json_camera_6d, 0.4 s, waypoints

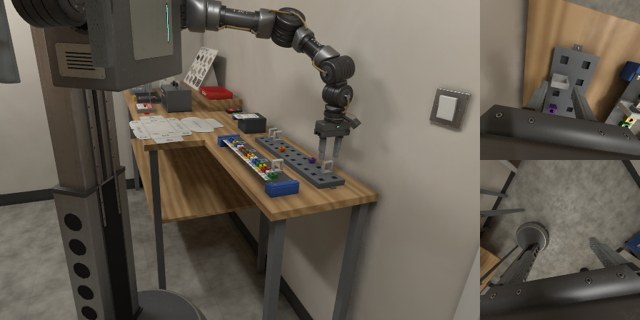R -161 -90 298, -3 93 37, -24 35 -91, 110. L 305 -17 1134, -3 93 37, -93 11 -35, 47. Base. Camera 479, 3 -93 -37
{"right": {"position": [-0.161, -0.090, 0.298], "rotation": [0.971, 0.118, -0.208, -0.237, 0.353, -0.905], "gripper": 0.110}, "left": {"position": [0.305, -0.017, 1.134], "rotation": [0.367, 0.356, -0.859, -0.930, 0.106, -0.353], "gripper": 0.047}, "base": [0.000, 0.000, 0.000]}

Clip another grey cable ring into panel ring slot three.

{"right": {"position": [-0.161, -0.090, 0.298], "rotation": [0.971, 0.118, -0.208, -0.237, 0.353, -0.905], "gripper": 0.110}, "left": {"position": [0.303, 0.011, 1.145], "rotation": [0.367, 0.356, -0.859, -0.929, 0.107, -0.353], "gripper": 0.047}, "base": [0.000, 0.000, 0.000]}
